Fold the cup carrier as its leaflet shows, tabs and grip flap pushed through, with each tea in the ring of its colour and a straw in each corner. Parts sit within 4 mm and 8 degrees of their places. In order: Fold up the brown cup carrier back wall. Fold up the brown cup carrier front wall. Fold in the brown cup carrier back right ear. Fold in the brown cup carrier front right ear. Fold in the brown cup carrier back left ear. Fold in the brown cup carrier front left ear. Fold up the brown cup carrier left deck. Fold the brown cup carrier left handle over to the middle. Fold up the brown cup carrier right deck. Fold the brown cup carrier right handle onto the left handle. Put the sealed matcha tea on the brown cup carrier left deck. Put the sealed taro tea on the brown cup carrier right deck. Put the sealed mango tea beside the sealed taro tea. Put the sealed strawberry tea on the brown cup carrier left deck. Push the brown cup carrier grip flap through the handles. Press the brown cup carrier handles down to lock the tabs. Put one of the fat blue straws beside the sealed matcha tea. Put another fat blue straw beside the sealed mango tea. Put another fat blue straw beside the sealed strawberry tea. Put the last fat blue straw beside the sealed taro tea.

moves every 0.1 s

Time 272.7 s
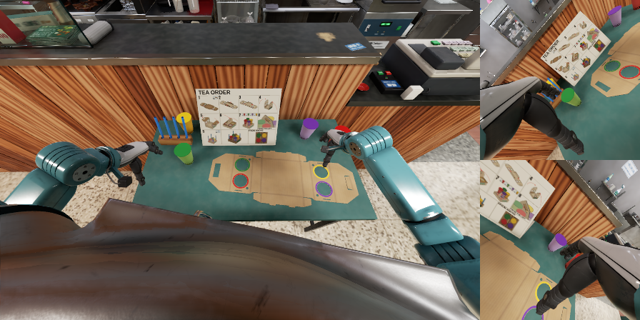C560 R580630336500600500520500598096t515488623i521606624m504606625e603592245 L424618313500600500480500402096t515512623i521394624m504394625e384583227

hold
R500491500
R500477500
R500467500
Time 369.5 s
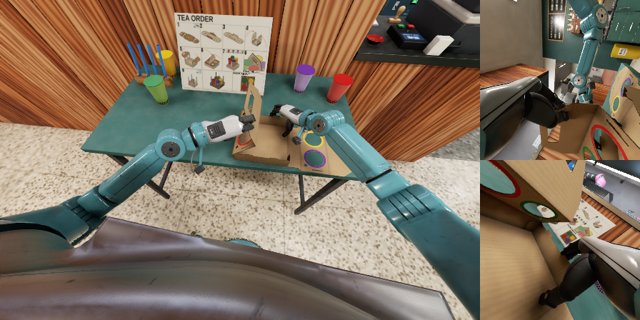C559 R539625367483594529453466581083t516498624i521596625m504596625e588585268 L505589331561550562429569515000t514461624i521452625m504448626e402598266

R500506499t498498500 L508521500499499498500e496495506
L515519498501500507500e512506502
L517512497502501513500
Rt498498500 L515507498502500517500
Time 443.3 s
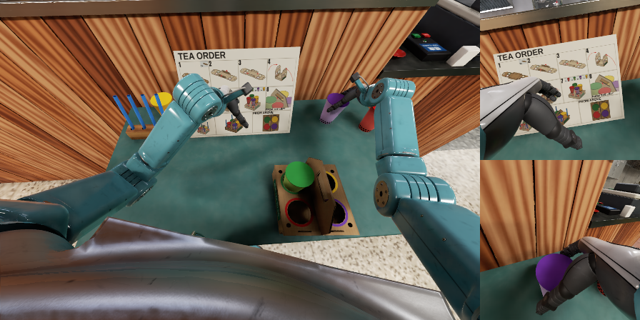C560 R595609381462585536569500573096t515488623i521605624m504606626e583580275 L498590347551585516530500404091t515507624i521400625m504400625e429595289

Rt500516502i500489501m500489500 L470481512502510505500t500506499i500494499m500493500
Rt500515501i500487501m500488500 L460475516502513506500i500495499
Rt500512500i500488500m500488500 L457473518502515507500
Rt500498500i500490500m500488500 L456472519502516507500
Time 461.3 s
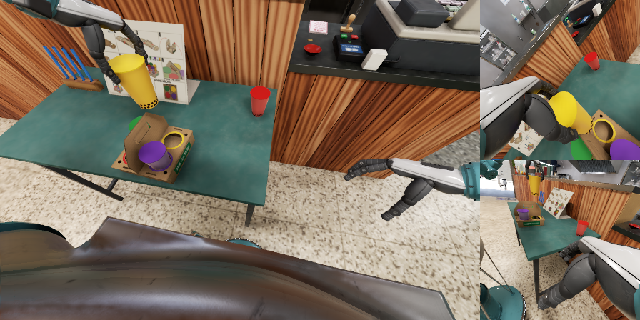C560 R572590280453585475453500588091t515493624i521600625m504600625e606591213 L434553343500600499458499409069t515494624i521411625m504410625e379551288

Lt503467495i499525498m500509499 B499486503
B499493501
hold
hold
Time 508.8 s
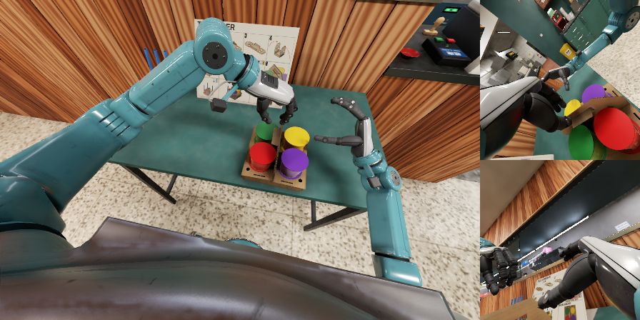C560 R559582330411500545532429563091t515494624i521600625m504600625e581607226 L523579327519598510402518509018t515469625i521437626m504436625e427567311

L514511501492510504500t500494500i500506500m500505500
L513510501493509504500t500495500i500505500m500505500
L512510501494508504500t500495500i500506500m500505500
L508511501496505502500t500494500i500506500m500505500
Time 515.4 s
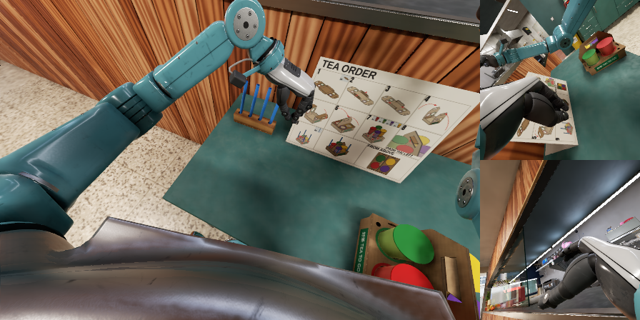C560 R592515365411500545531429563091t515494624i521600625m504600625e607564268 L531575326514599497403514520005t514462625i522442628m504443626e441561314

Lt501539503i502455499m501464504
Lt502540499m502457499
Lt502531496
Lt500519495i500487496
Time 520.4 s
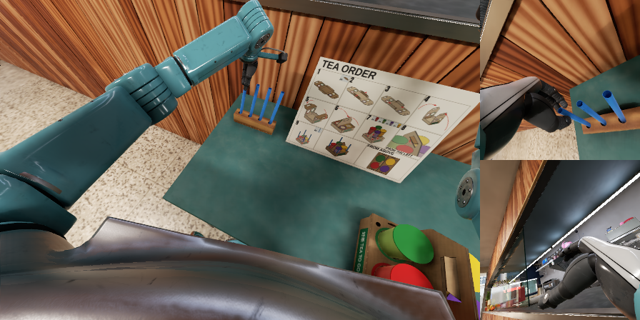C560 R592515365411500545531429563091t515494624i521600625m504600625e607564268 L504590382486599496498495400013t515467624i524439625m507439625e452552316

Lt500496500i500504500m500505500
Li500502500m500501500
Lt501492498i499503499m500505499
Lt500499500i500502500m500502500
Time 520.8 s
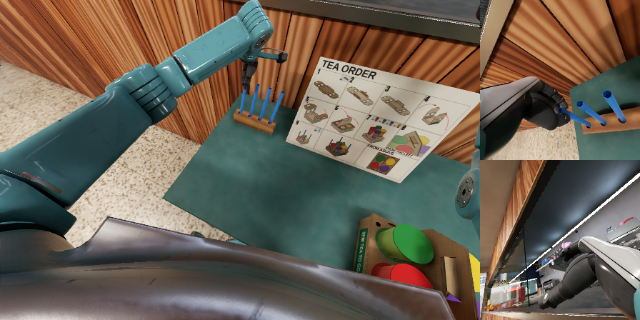C560 R592515365411500545531429563091t515494624i521600625m504600625e607564268 L504590382486599496498495400006t515463624i524442625m507443625e452552316

Lt500495499i499502500m500503499
Lt501489496i499506498m499505497
Lt502484494i498507497m499507496
Lt501488495m500505497
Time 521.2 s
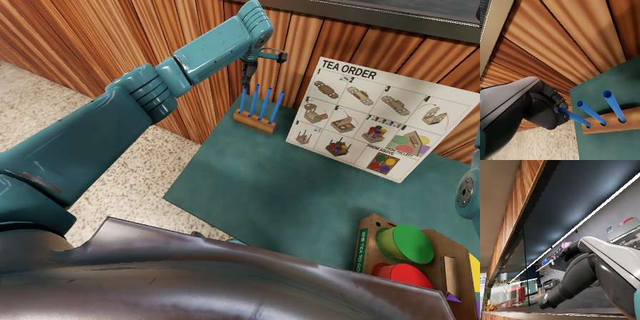C560 R592515365411500545531429563091t515494624i521600625m504600625e607564268 L504590382486599496498495400003t515461623i523442625m506444624e452552316

Lt501489496m500505498
Lt501491497i499506498m500504499
Lt501489497i499507498
hold
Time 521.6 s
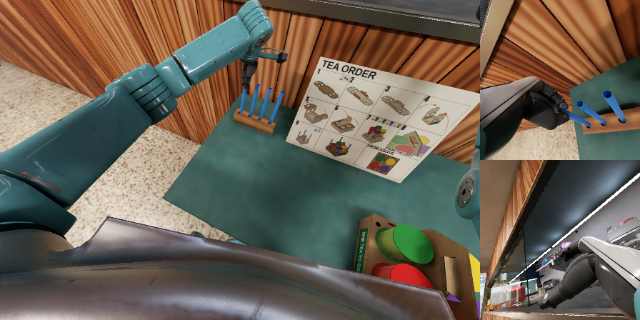C560 R592515365411500545531429563091t515494624i521600625m504600625e607564268 L504589382486599496498495400003t515462624i523443625m506444624e452552316

hold
Lt501491496i499506498
Lt501493498i499504499m500503499
L501495501t500495498m500502499
L502484501
L504475501m500501499
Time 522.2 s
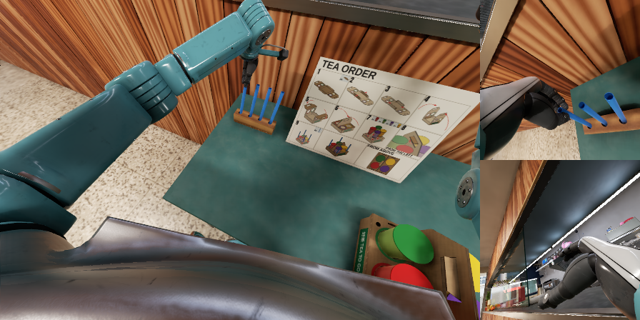C560 R592515365411500545531429563091t515494624i521600625m504600625e607564268 L504587383486599496498495400004t515462624i523443625m506444625e453550316

L504472501t500495499i500503499m500501500
L503472501
L504473501t501494498m500502499
L503480501
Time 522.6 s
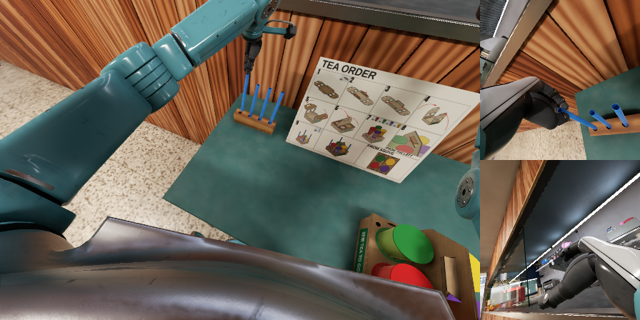C560 R592515365411500545531429563091t515494624i521600625m504600625e607564268 L506575383486599495498495400004t515462624i524443625m506444625e456543316

L502490501t501497499i499502499m500501499
L500498500
Lt501496499i499503499m500502500
Lt501494498i499504498m500503499
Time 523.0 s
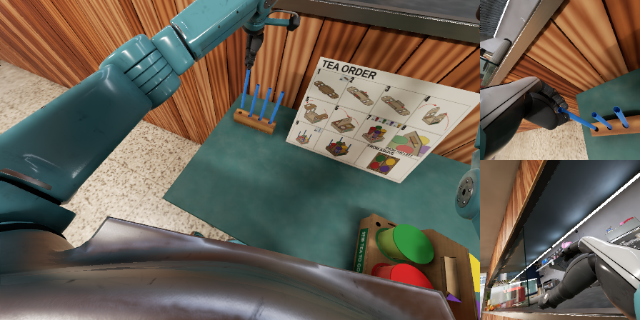C560 R592515365411500545531429563091t515494624i521600625m504600625e607564268 L506572383486599496498495400005t515463624i524442625m506443625e457542316

Lt501493498
Li499505499
Ri501501500
Rt500498500i501502500m501501500
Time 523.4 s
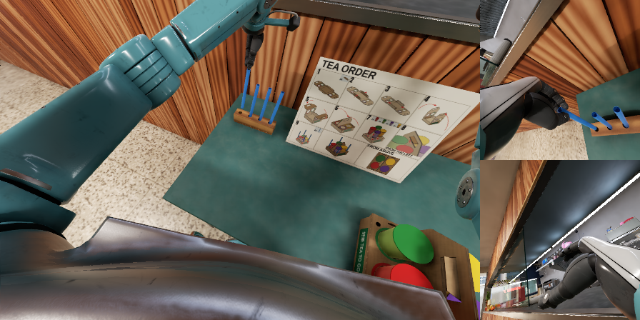C560 R592515365411500545531429563091t515494624i521600625m504600625e607564268 L506572383486599496498495400004t515462624i523443625m506444625e457542316

Rt500496499i502504499m501503500
Rt500495499i502504499m502505500
Ri502504499m502505500
Rm501504500
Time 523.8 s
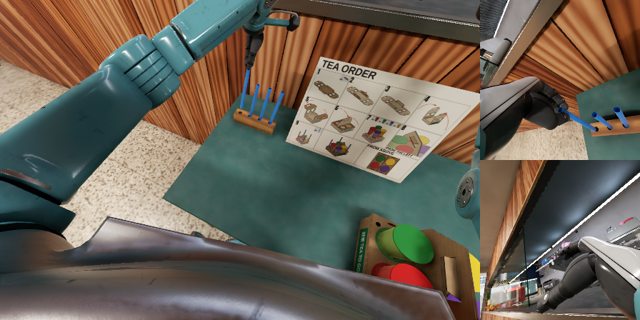C560 R592515365411500545531429563096t515489623i523605624m506604625e607564268 L506572383486599496498495400004t515462624i523443625m506444625e457542316

hold
Rm500501500
hold
R494506500497501497500t500505501i500490501m500494500 L496499494500504500500t500495498i500504498m500502499
R484517500493502491500t500510501i500484501m500488500 L490498481500511500500t500496499i500503499m500501500
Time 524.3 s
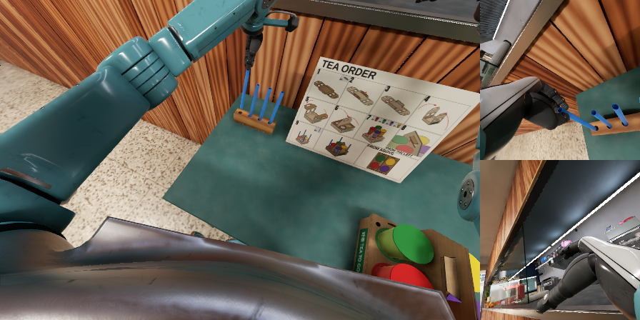C560 R591516365411502545531430564096t515489623i524603625m506605625e607565268 L506572382486599496496495400004t515463624i524443625m506444625e455542317

R476524499490503486500t500512501i500485501m500488500 L484498471500516500500t500497499e456515505
R474526500489503484500t500513500i500487500m500488500 L481497466499519500500t501496499
R475525500488503484500t500512500i500487500m500488500 L481497465499520500500
R476524500488503484500t500512500i500488500m500488500 L482497465499520500500t501497499i499502499
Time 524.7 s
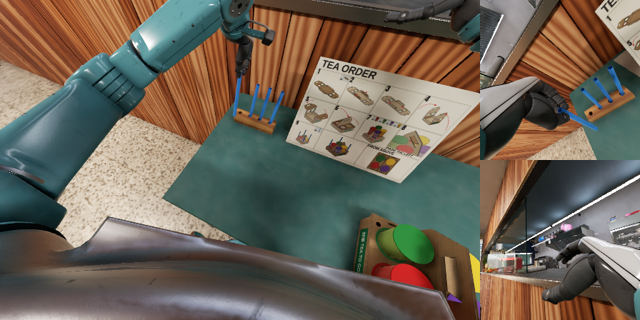C560 R579529365418532546518437575062t515507624i524581625m506587625e613563261 L497570367486599501467496406005t515463624i524443625m507444625e436549317

R476524500489503484500t500512500i500488500m500488500 L482498466499519500500
R476524500489503485500t500511500i500488500m500488500 L481498466499519500500m500501499
R476524501488503485500t500510500i500495500m500488500 L481497466499519500500
R476524501488503484500t500510500i500495500m500493500 L482497467499519500500t501495499
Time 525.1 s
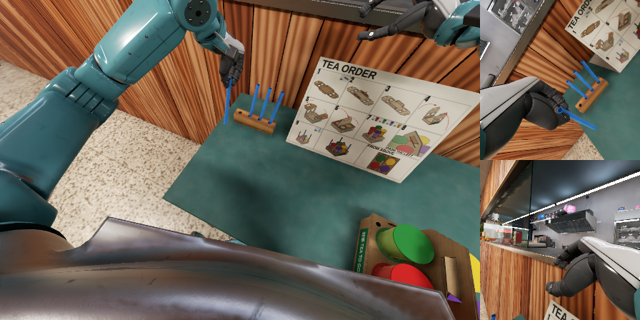C560 R569540365430557542508447585036t515520625i524570625m506572625e618556260 L490569353487599505442496419005t515463624i524443625m507444625e421553314

R476523501489503484500t500504500m500495500 L487498475499515501500t501494499i499504499m500502500
R477523501489504484500t500504500m500497500 L494499488t501493498m500503499
R477524501488504484500 Lt501495498m500502499
R476524501488504485500t501510498i500495499m500495499e489488518 L500500500499500500500t501498499i500502499m500501500
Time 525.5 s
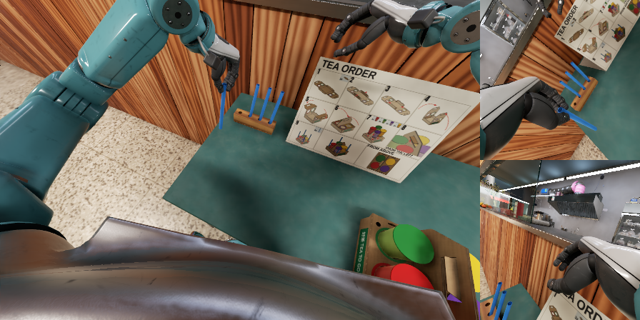C560 R560552365448578534502461592027t515525625i524567625m506568625e616550264 L487569348486599506434495425004t515463624i524443625m507444625e415554312

R475524501489503485500t501502500i500499500m500499500e486488520
R475524502489503484500i500501500
R475525502488503484500t500497501
R475526502488504484500 Lm500500499
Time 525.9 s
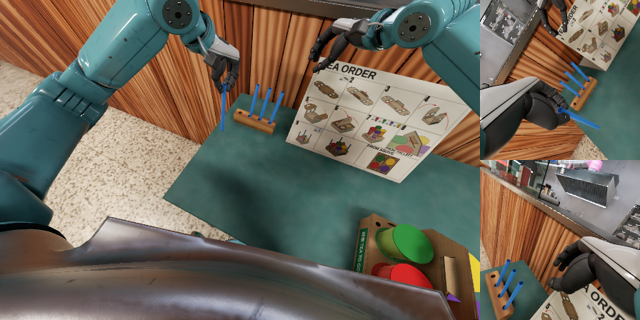C560 R550563365469593521499478597025t515527625i524567625m506567625e609546274 L487569348486599505434495425005t515463624i524443625m507444626e415554312

R474526501489504485500
R473526501489503485500
R472528502489503484500 Lt500496499i499503499m500502500
R472529503489503484500 Lt501495499
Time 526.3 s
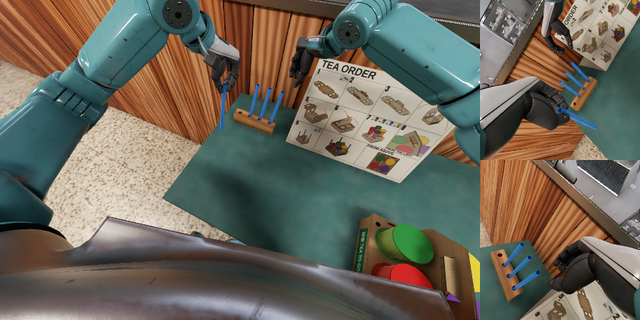C560 R541574365489599508501492600025t515527625i524567625m506567625e595543284 L487569348486599505434495425005t515463624i524443625m507443625e415554312

R478523502491502488500 Lt501494499m499502499
R489510500496501494500 Lt501495499
Lt501496499m500501499
R501500500500500500500 Lt500497499
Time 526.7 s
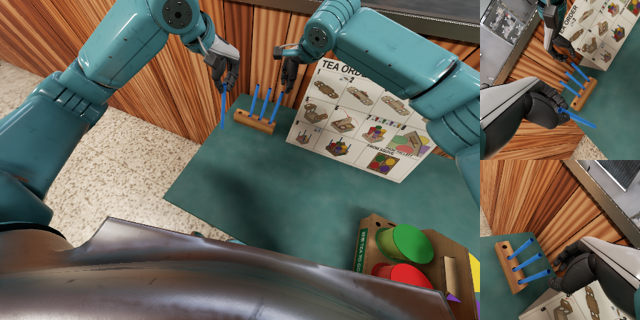C560 R536579365500600500502500600025t515527625i524567625m506567625e586543289 L487569348486599505434495425004t515463624i524443625m506444625e415554313

Lt500498499i499502499
hold
Lm500501500
Lt501496499
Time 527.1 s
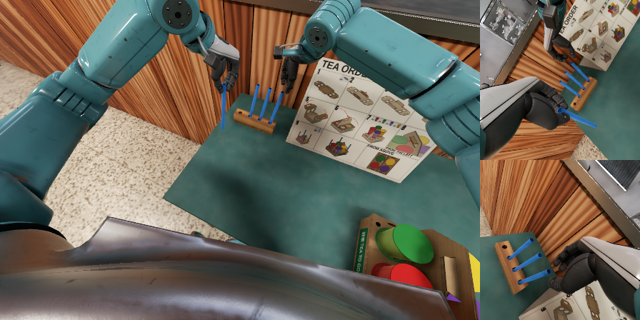C560 R536580366500600500502500600025t515527625i524567625m506567625e586543289 L487569348486599505434495425005t515463624i523443625m507444625e415554312

Lt501495499i500503500
R501504501501500503500 Lt501494498i500504499m500502499
R502512504503500507500 Lt501495499
R502517505504500508500 Lt501497499i499503499
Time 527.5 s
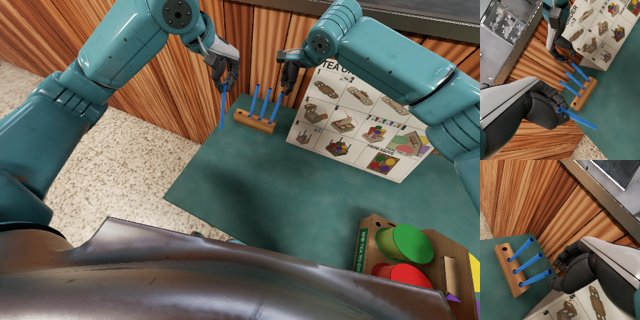C560 R536583367494600503502497600025t515527625i524567625m506567625e588545288 L487569348486599505434495425004t515463624i524443625m507444625e415554312

R500516503503500505500 Li499502499m500501499
R499514501e503506498 Lt500498499
R499514501 Lm500500501
R499510501 Lt500497499m500501500
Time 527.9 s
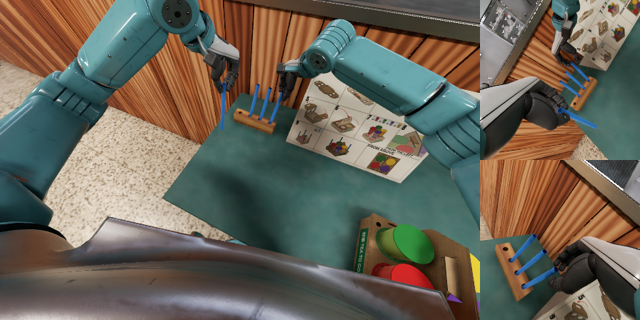C560 R536589367491599505503496600025t515527625i524567625m506567625e589548287 L487569348486599505434495425005t515463624i524443625m507443625e415554312

R499505500 Lt501494498i499503499
Lt501495499m500502499
hold
Lt501495499
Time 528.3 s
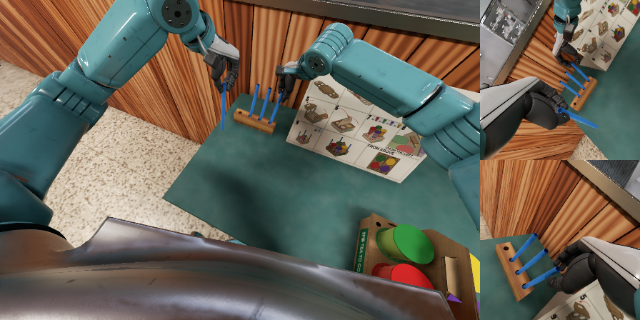C560 R535589367491599505502496600025t515527625i524567625m506567625e589549287 L487569348486599505434495425005t515463624i523443625m507444625e415554312

Rt500506500i500495500m500495500
Ri500490500m500490500 Lt501496499i500503499
Rt500506500i500493500m500495500
Rt500505500i500495500m500495500 Lt501497499i500502499m500501499
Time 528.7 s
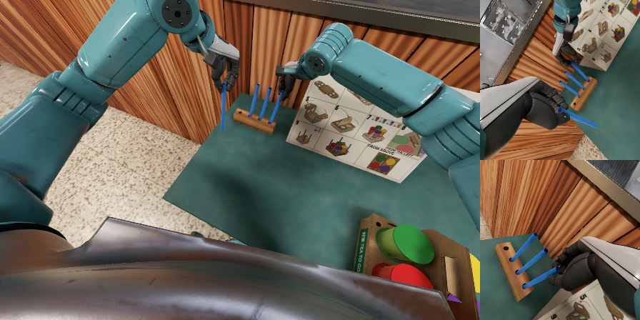C560 R535589367491599505502496600011t516533625i524559625m506560625e589549287 L487569348486599505434495425005t515463624i524443625m507444625e415554312

Rt500504499i500499500m500498499
Rt501513496i499494498m500493497 Li499502500m500501500
Rt502519493i498490497m500490496
Rt502516494m500493497 Lt501495499i499503499m499502499
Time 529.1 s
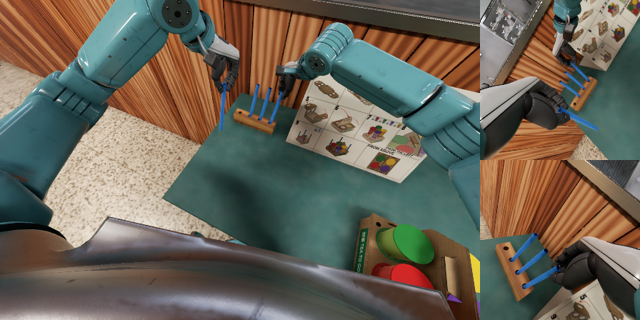C560 R535589367491599505503496600002t515539623i524559625m506553623e589549287 L487569348486599505434495425005t515463624i524442625m507443625e415554312

Rt502513495i498489496 Lt500496499
Rt503509497i498490497m500499500 Lt500497499m500501499
Rt503507498i498492497m500501501
Rt503505499i499493498
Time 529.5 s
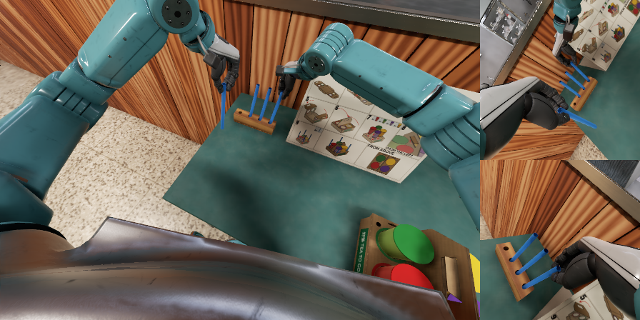C560 R535589367491599505503496600001t514539623i524559626m506551622e589549287 L487569348486599505434495425005t515463624i524443625m506443625e415554312

Rt503503499i499494498m500502501 Lt501496499m500501500
Rt502502500i499495499m500503502 Lt501495499
Rt502501500i499496499m500503502 Lm500502500
Rt502501500m500503501 Lm500502499
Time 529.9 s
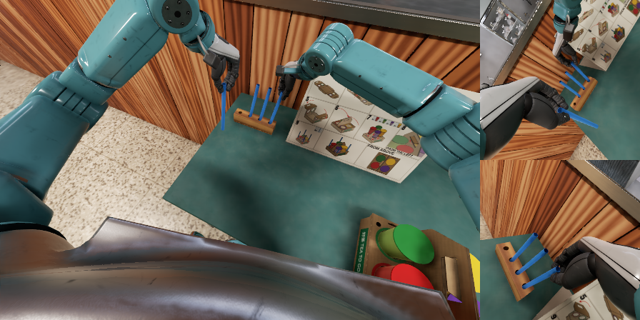C560 R535589367491599505503496600004t515536624i524558626m506554624e589549287 L487569348486599505434495425005t515463624i524443625m506443625e415554312

R501494500t502501500i499497499 Lt501496499
R502484499 Lt501497499m500501499
R502475499i500498499 Lt501498500i500502500
R502472499t500501499 Lt500498499
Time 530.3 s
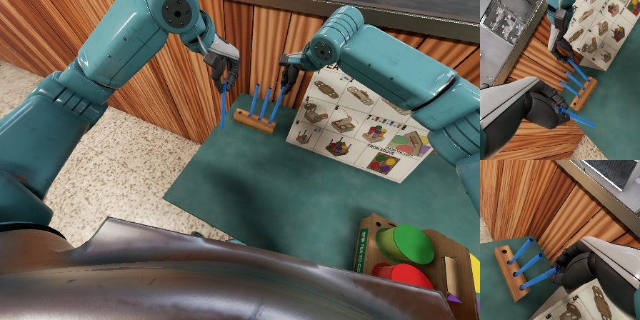C560 R536582367491599505503496600006t516535625i524558626m506555624e590546287 L487569348486599505434495425005t515463624i524443625m506443625e415554313

R502472499
R503473499m500501501
R502479499t501504499i499497499m500499500
Rt501508498i499496499m500498499
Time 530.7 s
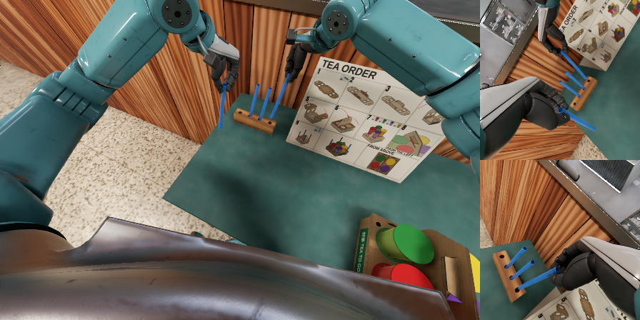C560 R537572367491599505503496600006t515535624i524557625m506556625e590541287 L487569348486599505434495425005t515463624i524443625m506444625e415554313

R500498500t502510497i499495498m500497498
Rt501508498
Rt502506499m500499500
Rt502505499 Lt501497499i499502499
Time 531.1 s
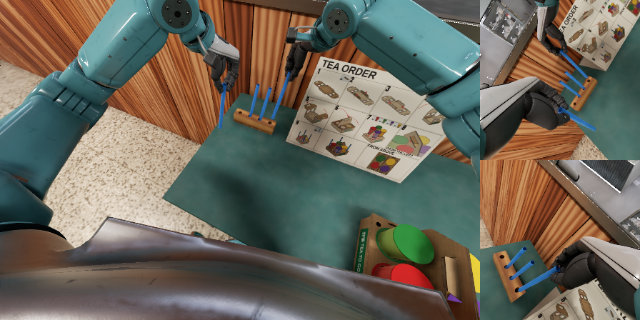C560 R537572367491599505502496600003t515538624i524558625m506553623e590541287 L487569348486599505434495425005t515463624i524443625m506444625e415554312

hold
R500492500t502503499i499496499m500501501
R500478500t502501499e499485501 Lt501496499m500501500
R500468500t502501500i499497499m500502501 Lt501495499i500503499
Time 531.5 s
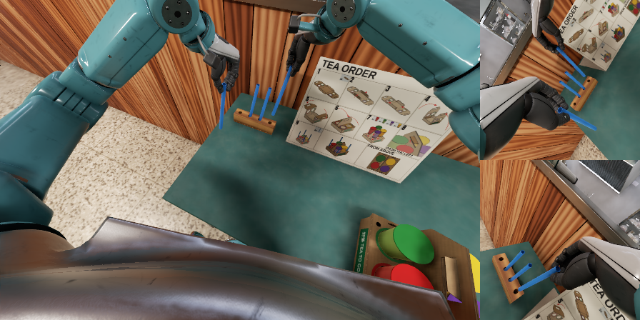C560 R537566367491599505503495600004t515536624i524558625m506554624e590539288 L487569348486599505434495425005t515463624i524443625m506443625e415554312

R500465500t501501500 Lt501494499m500502500
R499473500 Lt501495499
R500487500 Lt500496499i499503499
R500497500 Lt500498499i499502499m500501499
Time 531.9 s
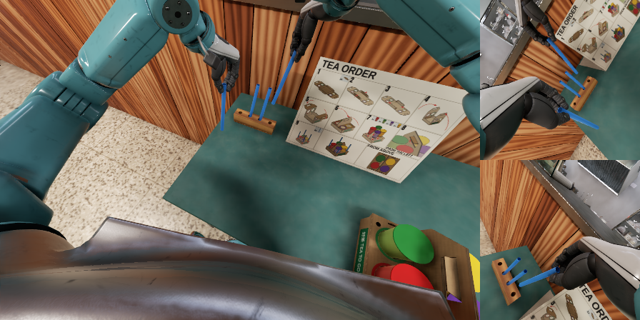C560 R537557367491599505502496600006t515535624i524557625m506555625e588533288 L487569348486599505434495425004t515463624i524443625m507444626e415554312

Rm500501500
Ri499498500
hold
Lt501496499
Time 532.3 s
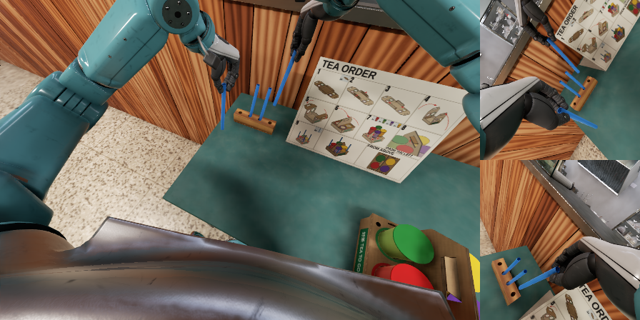C560 R537557367491599505502496600006t515536624i524558626m506556625e588533288 L487569348486599505434495425005t515463624i524443625m507444625e415554312

Lt501495499
R499501499t501501499i500498499
Li499503499m500502499
R500500500 Lt501496499
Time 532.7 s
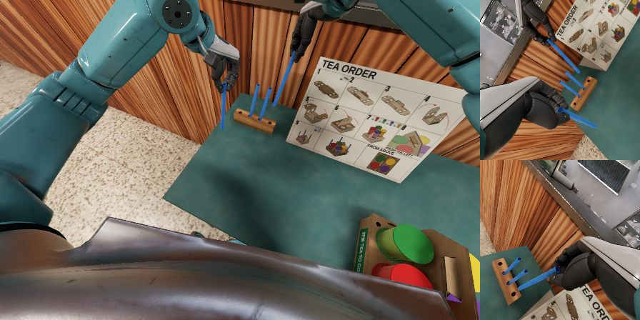C560 R537557366491599505503496600007t515535624i524558625m506556625e588533288 L487569348486599505434495425005t515463624i524443625m507443625e415554312

Rt501505499i500497499m500499499 Lt501497499
Rt501509498i499495499m500497499 Lm500501500 B499499499
Rt501512497i499493498m500495498 Lt500497499 B496497492
Rt501510497 B491494480
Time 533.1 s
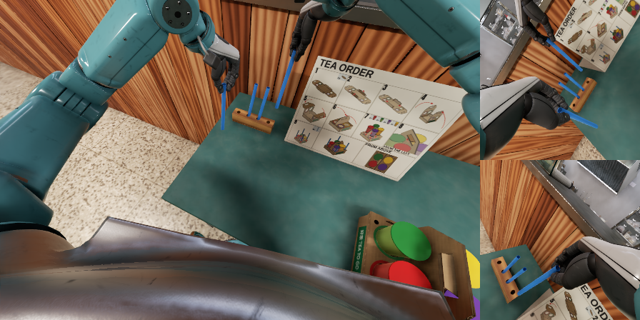C560 R537557366491600504502496600001t515539624i525558626m506552623e588533289 L487569348487599505434495425005t515463624i523443625m507443625e415554312

Rt502506499i498493498m500499500 Li500502499 B485489465
Rt502503499i498494498m500501501 B479485452
Rt503501500i498495498m500502501 B473482442
Rm500502501 B469481434
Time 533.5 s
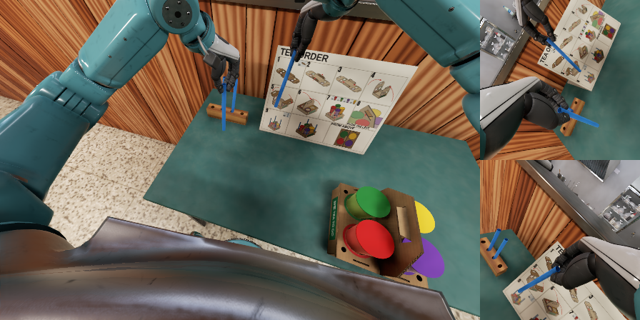C560 R537557366491599504503496600003t515537624i524558626m506552624e588533288 L487569348486599505434495425005t515463624i524443625m507443625e415554312

Rt502502500i499497499m500502501 B468480429
Rt501502500m500502501 B468479428
Ri500498499 B468480430
Rt500502499 L500500500m500502499 B470481435
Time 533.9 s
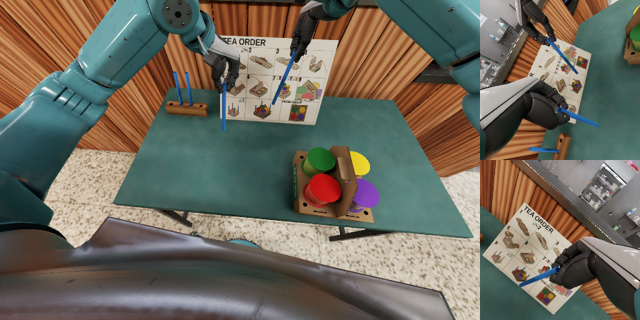C560 R537557367491599505502496600005t515536625i523558626m506555625e588533288 L487569348486599505434495425005t515463624i524443625m507443625e415554312

Rm500501500 B475483444
Rt500501499i500498500 B480486454
B485490466
Rt501502500 B491495481
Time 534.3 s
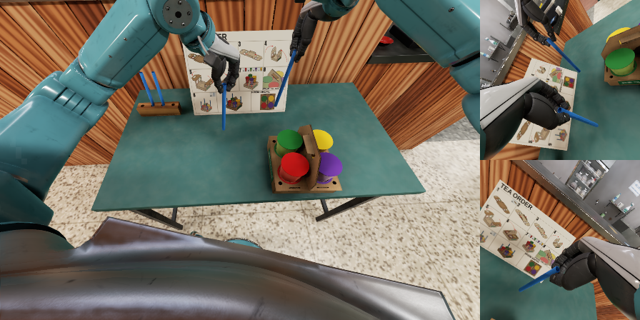C559 R537557367491599505502495600006t515535624i524558626m506555625e587533290 L487569348486599505434495425005t515463624i524443625m507443625e414554313

Rt501503500i499497499m500499500 Lt501496499i499503500
hold
hold
Rt501502499
